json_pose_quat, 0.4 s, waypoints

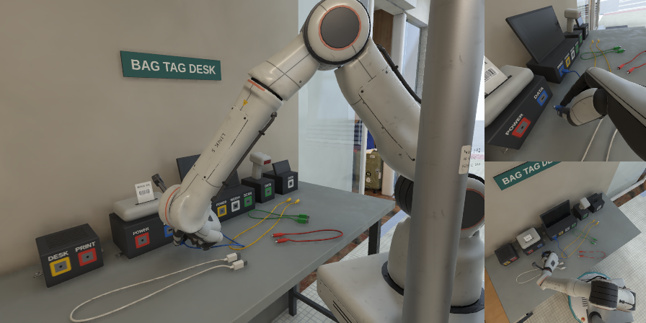R 435 479 893, 52 45 -72, 59 -80 -8, 0, tips 22 55 176, 23 78 178, 9 63 90, -14 59 79, -31 60 72. Base. Camera -303 465 1268, 95 -23 -20, -25 -97 -5
{"arm": {"position": [0.435, 0.479, 0.893], "rotation": [0.150, -0.886, -0.276, -0.340], "gripper": 0.000, "thumb": [0.022, 0.055, 0.176], "index": [0.023, 0.078, 0.178], "middle": [0.009, 0.063, 0.090], "ring": [-0.014, 0.059, 0.079], "little": [-0.031, 0.060, 0.072]}, "base": [0.000, 0.000, 0.000]}

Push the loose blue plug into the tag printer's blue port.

{"arm": {"position": [0.431, 0.471, 0.928], "rotation": [0.372, -0.851, -0.199, -0.314], "thumb": [0.025, 0.087, 0.162], "index": [0.029, 0.044, 0.162], "middle": [0.009, 0.064, 0.088], "ring": [-0.014, 0.061, 0.078], "little": [-0.031, 0.060, 0.071]}}
